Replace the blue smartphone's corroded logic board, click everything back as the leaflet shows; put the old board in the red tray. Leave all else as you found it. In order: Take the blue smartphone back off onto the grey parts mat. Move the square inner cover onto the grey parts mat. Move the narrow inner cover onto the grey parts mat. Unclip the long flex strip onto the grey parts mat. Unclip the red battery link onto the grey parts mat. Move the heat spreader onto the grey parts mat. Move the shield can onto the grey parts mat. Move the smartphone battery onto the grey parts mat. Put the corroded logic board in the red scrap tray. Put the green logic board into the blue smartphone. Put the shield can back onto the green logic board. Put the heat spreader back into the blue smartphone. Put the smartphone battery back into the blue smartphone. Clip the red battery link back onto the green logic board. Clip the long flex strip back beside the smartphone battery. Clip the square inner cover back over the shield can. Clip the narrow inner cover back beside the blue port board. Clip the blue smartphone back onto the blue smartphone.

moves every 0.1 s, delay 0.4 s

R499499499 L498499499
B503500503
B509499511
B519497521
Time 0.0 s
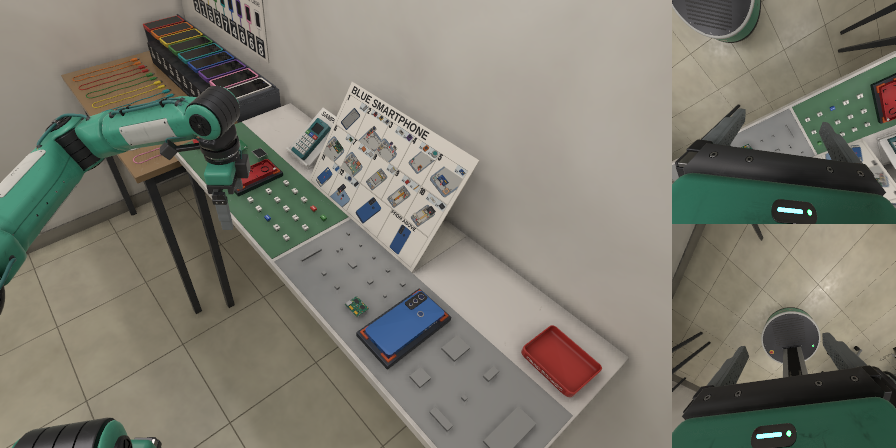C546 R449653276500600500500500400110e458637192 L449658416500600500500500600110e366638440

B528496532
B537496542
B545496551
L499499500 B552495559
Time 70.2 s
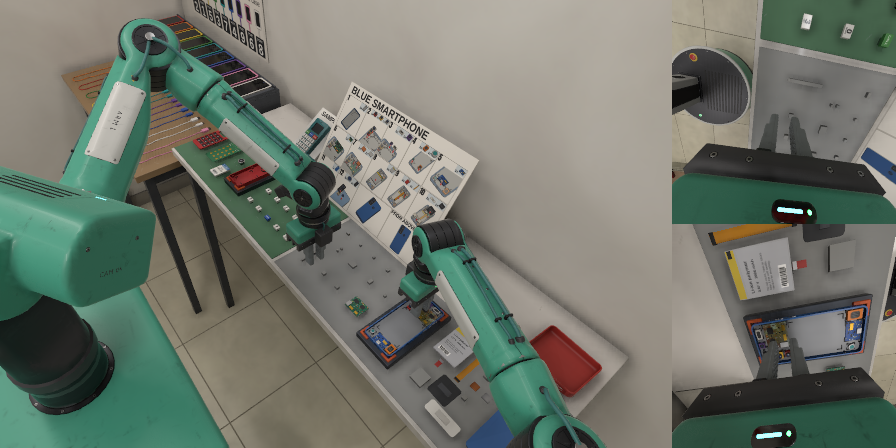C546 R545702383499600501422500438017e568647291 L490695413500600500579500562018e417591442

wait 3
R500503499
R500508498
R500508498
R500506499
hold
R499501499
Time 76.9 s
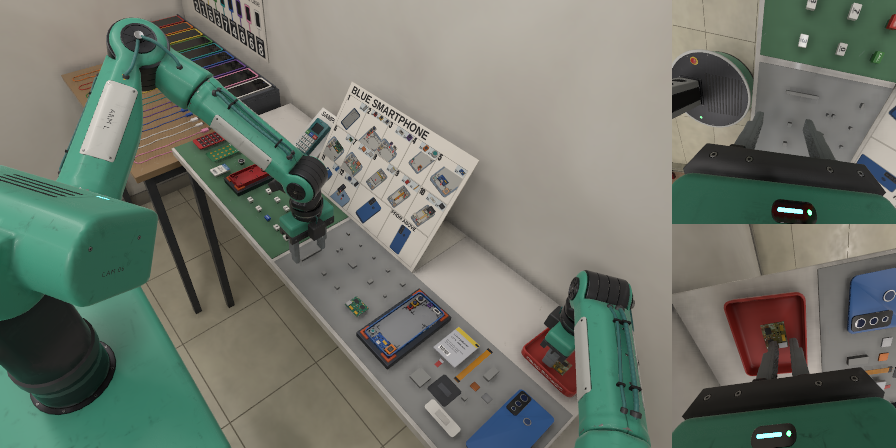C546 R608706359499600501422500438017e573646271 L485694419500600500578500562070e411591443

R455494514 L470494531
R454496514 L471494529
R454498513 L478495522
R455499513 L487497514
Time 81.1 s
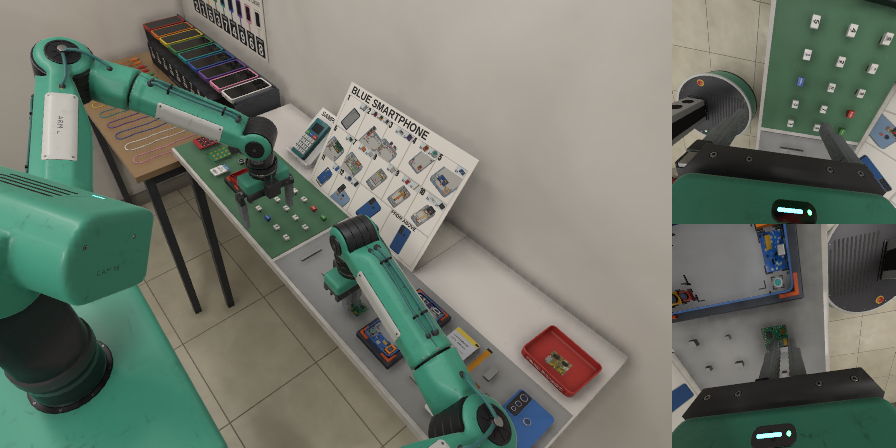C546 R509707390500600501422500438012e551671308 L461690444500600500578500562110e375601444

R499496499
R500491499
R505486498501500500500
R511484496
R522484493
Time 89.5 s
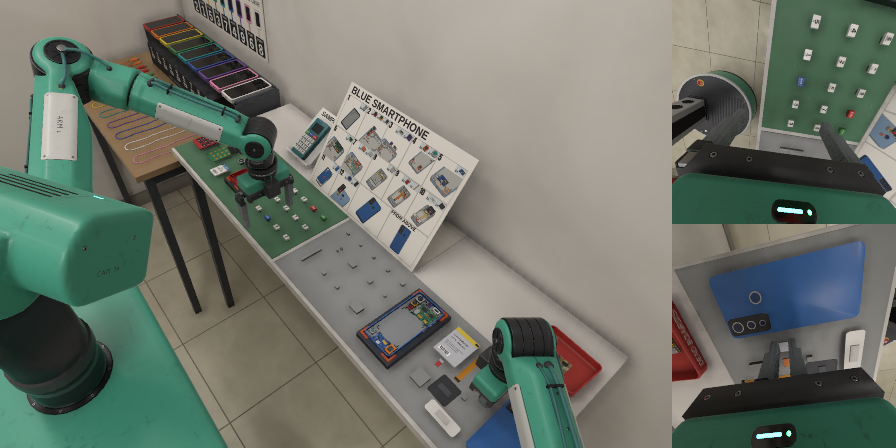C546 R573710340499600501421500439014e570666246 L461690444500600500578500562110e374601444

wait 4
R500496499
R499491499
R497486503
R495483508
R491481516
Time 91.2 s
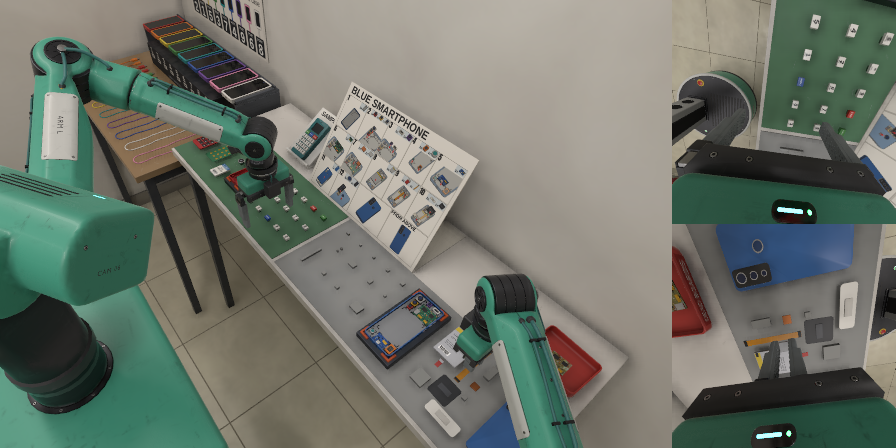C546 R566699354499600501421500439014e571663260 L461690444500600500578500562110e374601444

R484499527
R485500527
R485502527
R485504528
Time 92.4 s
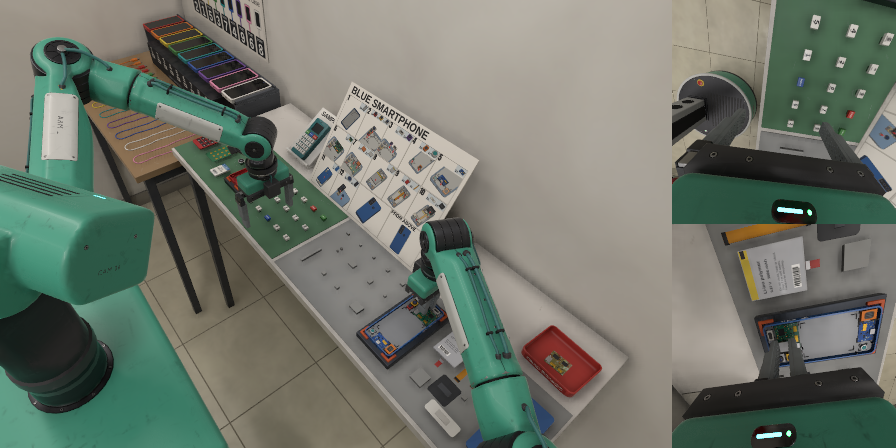C546 R549702385499600501422500438014e563664293 L461690444500600500578500562110e374601444

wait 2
R500501498
R500502499501500500500
R499503499
R499503499
R500502498
R500501498500500500514
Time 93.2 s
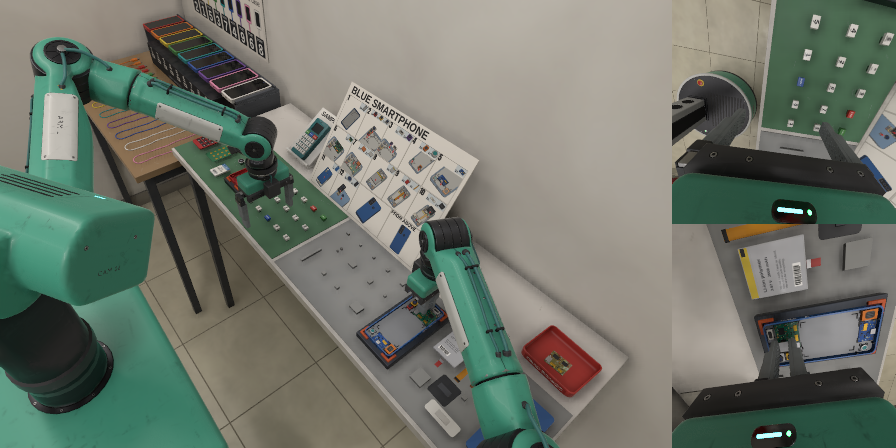C546 R549703385499600501422500437014e563664294 L461690444500600500578500562110e374601444

hold
R500500499500501500497
R500500499500500500497
R500500499500500500497
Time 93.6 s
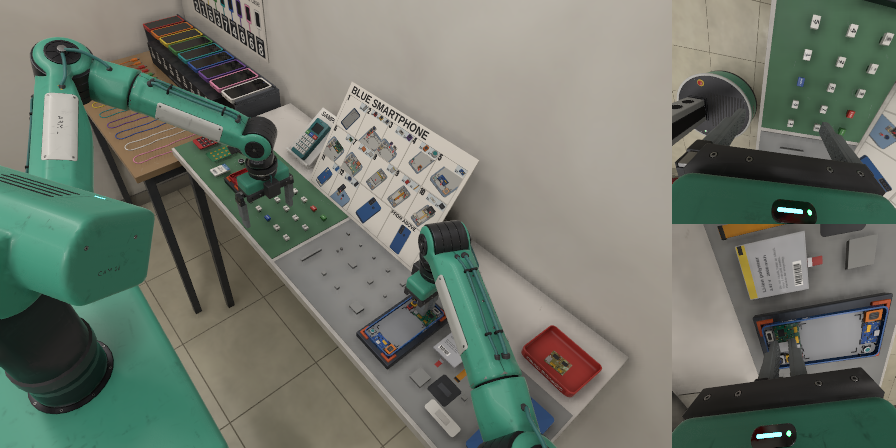C546 R549704385499600502422500437014e563664293 L461690444500600500578500562110e374601444

hold
R500500499500500500497
hold
R499500499500500500497
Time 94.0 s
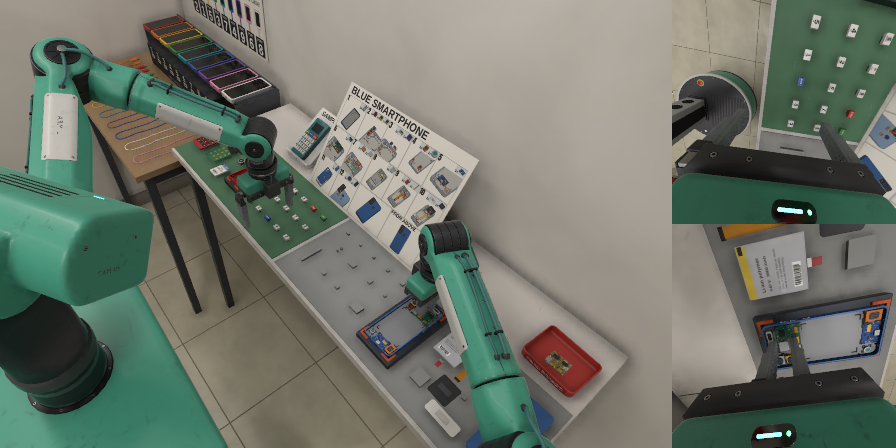C546 R549704385499600501422500438020e563665293 L461690444500600500578500562110e374601444

R500500499500500500497
hold
R500500498500500500497
hold
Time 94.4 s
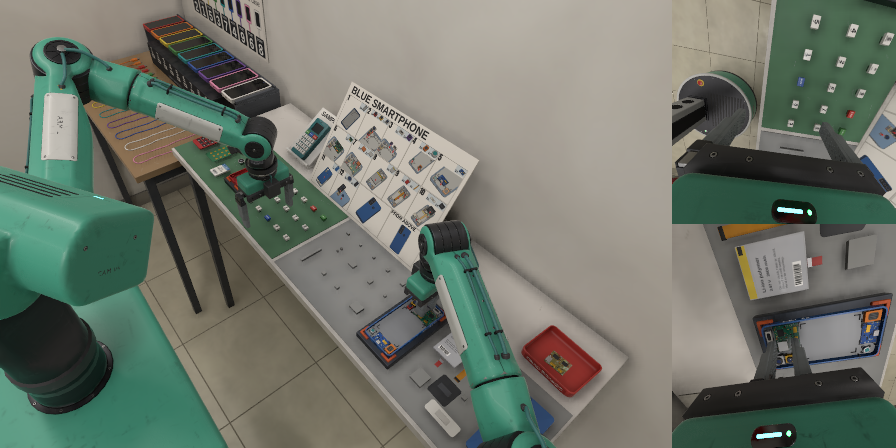C546 R549704385499600501422500438021e562665293 L461690444500600500578500562110e374601444

R500496499
R500492498
R502490495
R504491489501500500503
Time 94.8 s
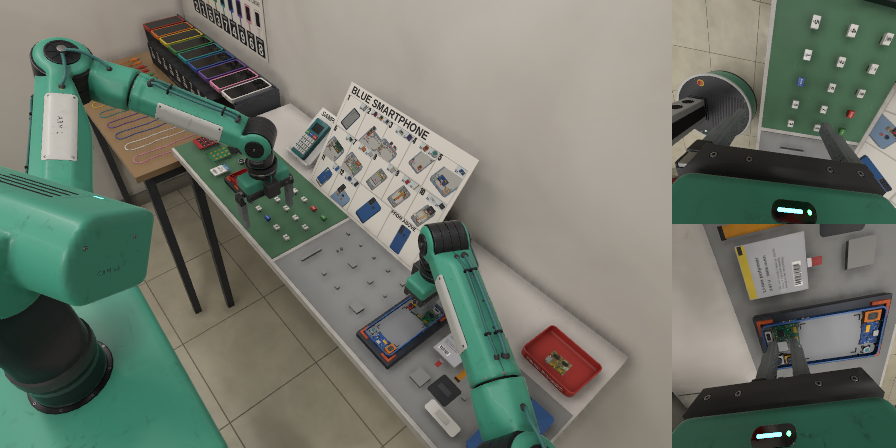C546 R549704385499600501422500438018e562665293 L461690444500600500578500562110e374601444

R509492479
R513493470
R516495466
R516497465e510498469
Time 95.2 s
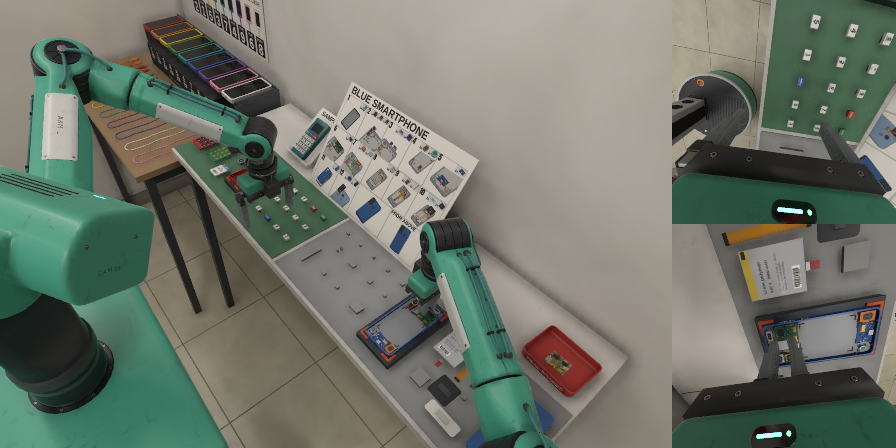C546 R549702384499600501422500438015e563664293 L461690444500600500578500562110e374601444

R516499465499500500500
R516499465
R516500465
R516500465
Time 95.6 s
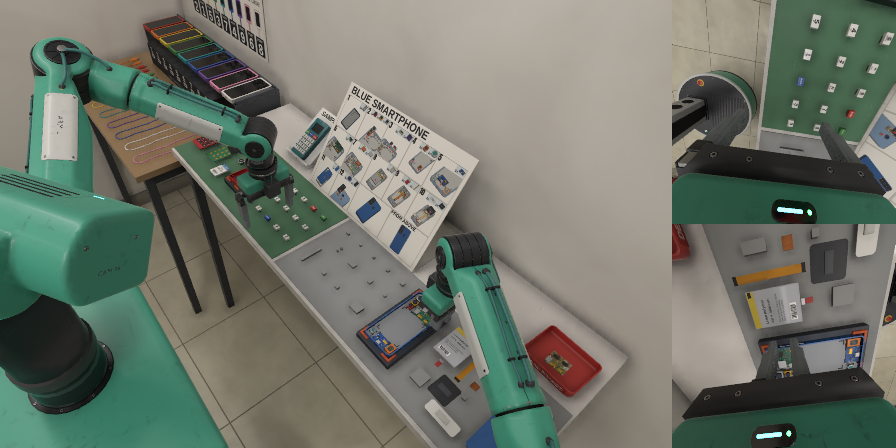C546 R555699373499600502422501438018e567664282 L461690444500600500578500562110e374601444

R516505465
R515512465
R512516473
R508515483e499503483
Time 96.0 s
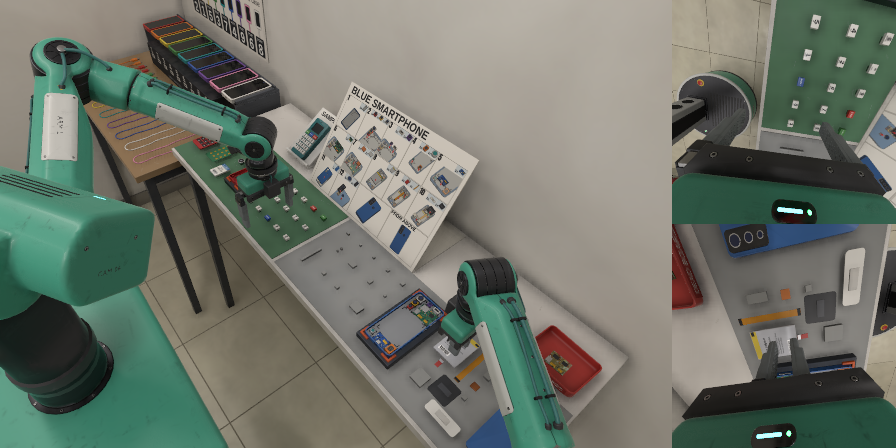C546 R562699359500600501422501438018e570664268 L461690444500600500578500562110e374601444

R504509492e500500492
R501503496
hold
hold
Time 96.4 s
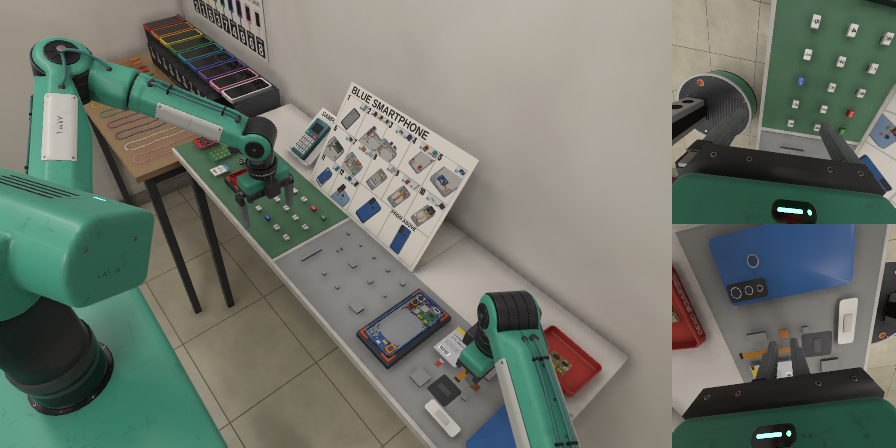C546 R568705347499600501422500438018e571665255 L461690444500600500578500562110e374601444

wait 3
R500504499
R500509499
R500509499
R500506499
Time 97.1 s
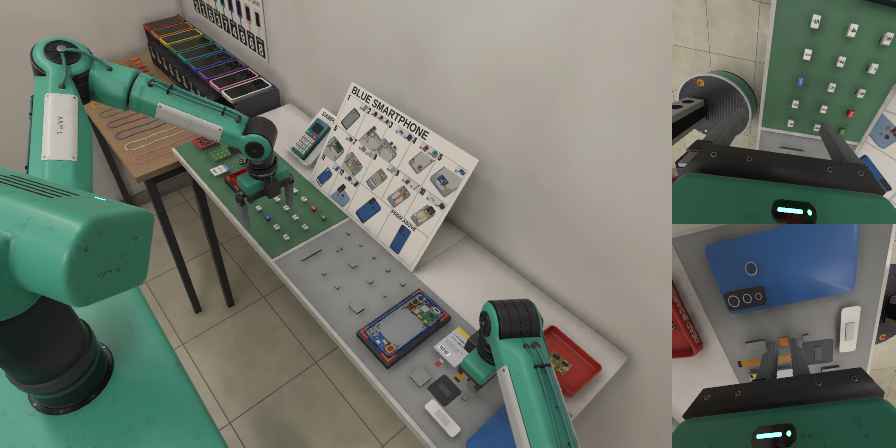C546 R568706345499600501422500438018e571665252 L461690444500600500578500562110e374601444

hold
R499501499
R499500499500500500497
hold
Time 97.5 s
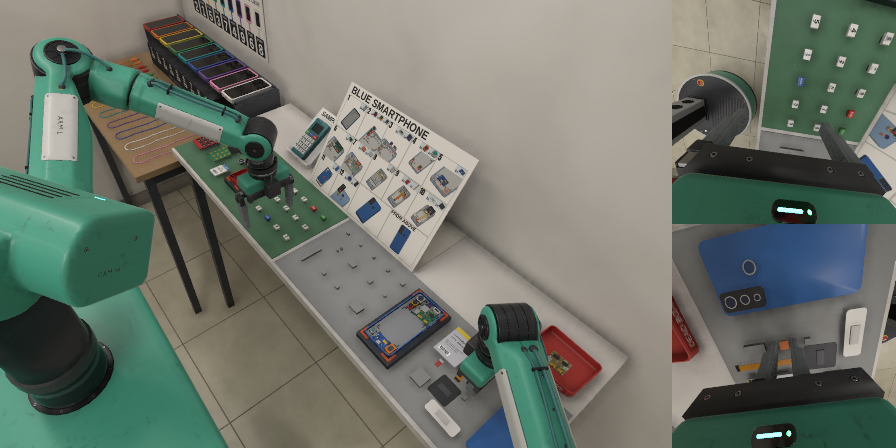C546 R569709345499600501422500438018e570666252 L461690444500600500578500562110e374601444

R500500499500500500497
hold
hold
hold
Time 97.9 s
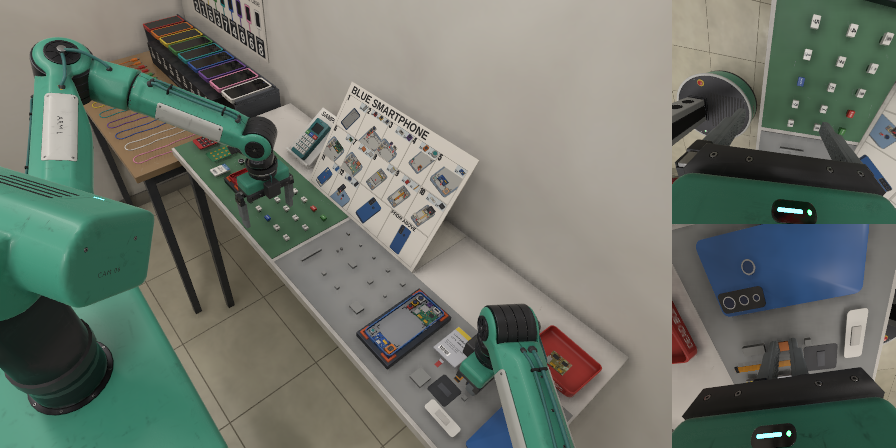C546 R568710345499600501422500438015e570667252 L461690444500600500578500562110e374601444

R500496499
R499491500
R498485503
R496481507
R492479515
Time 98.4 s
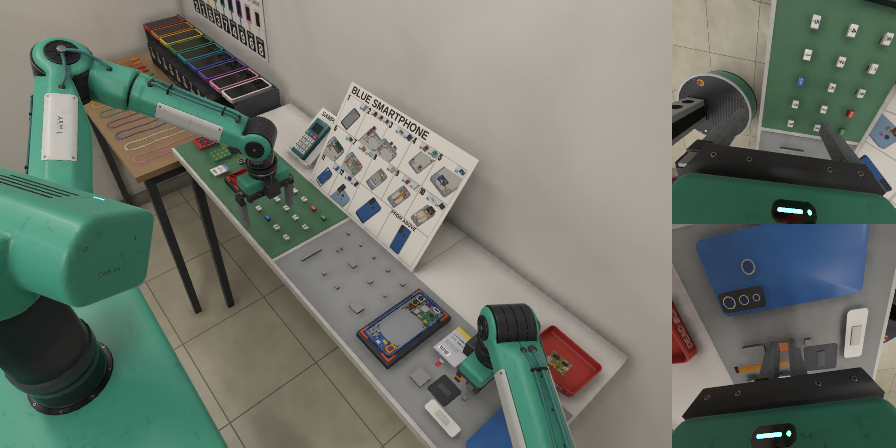C546 R568710345499600501422500438014e570667252 L461690444500600500578500562110e374601444

R489480522
R488487525
R488493525
R487498525
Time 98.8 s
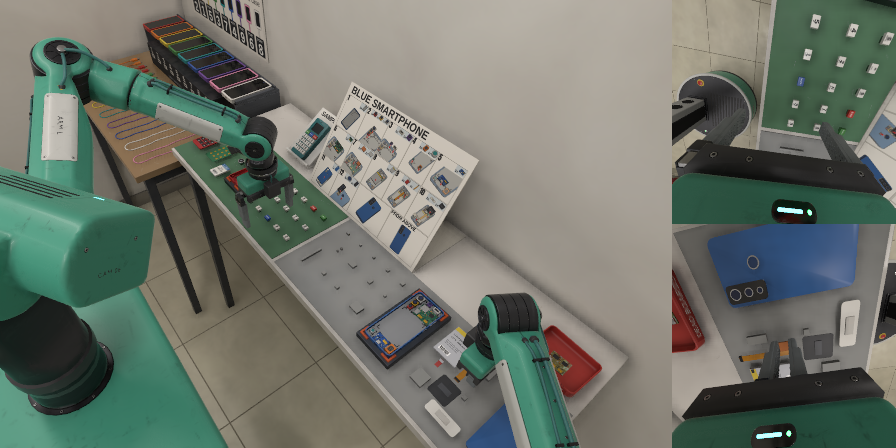C546 R568704348499600501422500438014e571665254 L461690444500600500578500562110e374601444

R487498526e497496528
R488499525e496497528
R488499525e494500528
R488501525e493501527
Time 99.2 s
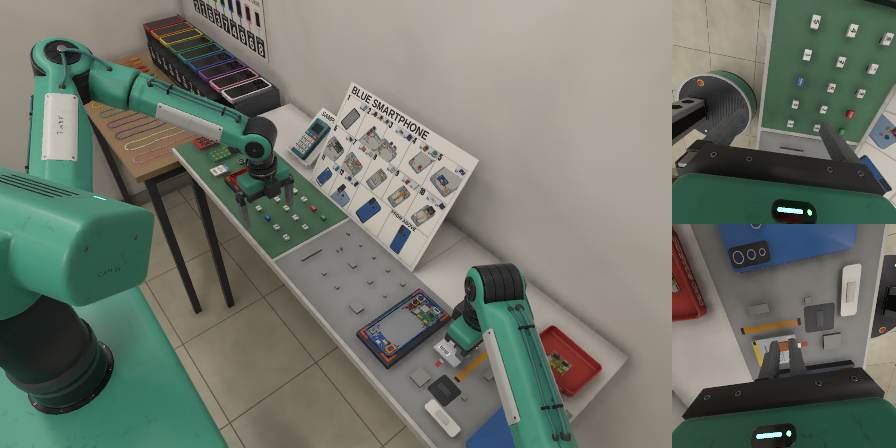C546 R563699358499600501422500438014e571664265 L461690444500600500578500562110e374601444

R488501525
R488503525
R488505524
R491505518
